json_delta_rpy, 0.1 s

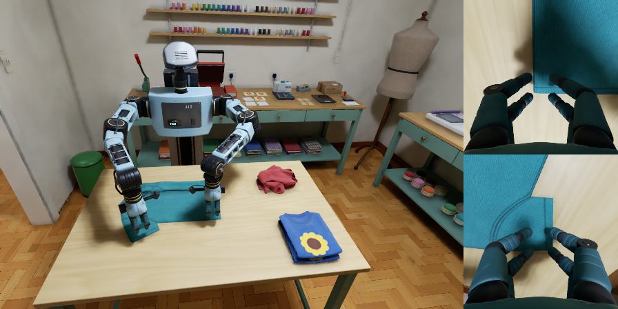R 631 -162 49, -1 0 -100, 90 44 0, 24, tips 18 -20 131, 19 20 131, -19 20 131, -19 -20 131. L 578 119 46, 0 0 -100, -100 1 0, 25, tips 19 20 131, 19 -20 131, -19 -20 131, -19 20 131. Base. Camera 1333 63 788, -84 14 -53, 14 99 4

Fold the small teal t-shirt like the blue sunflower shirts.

{"right": {"position": {"x": 1.5, "y": 0.2, "z": -4.8}, "rotation": {"roll": 0.1, "pitch": -0.1, "yaw": 0.5}, "grip": 0.22}, "left": {"position": {"x": 1.0, "y": -0.1, "z": -3.1}}}
